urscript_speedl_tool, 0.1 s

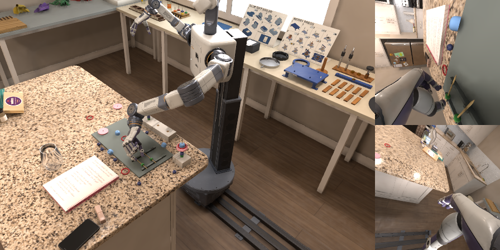R -299 811 2044, 0 100 0, -95 0 -32, 96, tips 15 -12 123, 21 106 124, 4 106 125, -13 107 122, -28 104 102. L -206 1018 1041, 52 67 -53, 72 -1 70, 13, tips 15 -27 125, 15 -67 126, 7 -43 74, -10 -40 66, -22 -39 59. Base. Camera 1072, 2 62 79, 100 -3 0

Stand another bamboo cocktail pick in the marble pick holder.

speedl(in_tool([0.000, 0.000, 0.000, 0.00, 0.00, 0.00]), a=5) # right
rq_move(0) # right
set_thumb([0.000, 0.000, 0.000]) # right
set_index([0.000, 0.000, 0.000]) # right
set_middle([0.000, 0.000, 0.000]) # right
set_ring([0.000, 0.000, 0.000]) # right
set_little([0.000, 0.000, 0.000]) # right
speedl(in_tool([-0.005, -0.007, 0.006, 0.00, 0.00, 0.00]), a=5) # left
rq_move(219) # left
set_thumb([0.000, 0.000, 0.000]) # left
set_index([0.000, 0.000, 0.000]) # left
set_middle([0.000, 0.000, 0.000]) # left
set_ring([0.000, 0.000, 0.000]) # left
set_little([0.000, 0.000, 0.000]) # left
set_base([0.000, 0.000, 0.00])
